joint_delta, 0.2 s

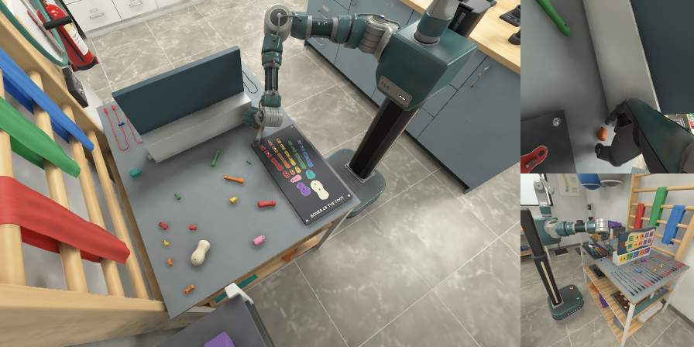R joints 99 42 -128 98 70 -96 113, 491 -302 817, -38 -20 -90, 46 -89 0, 23, tips 15 20 125, 16 73 126, 6 44 74, -10 41 66, -21 39 59. Torso joints 639. Base. Camera 878 309 1692, -26 -41 -88, -82 58 -2

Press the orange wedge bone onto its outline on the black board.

R494504509500494496499493t500505500i500494500m500500500r500500500l500500500 T498 B500500500
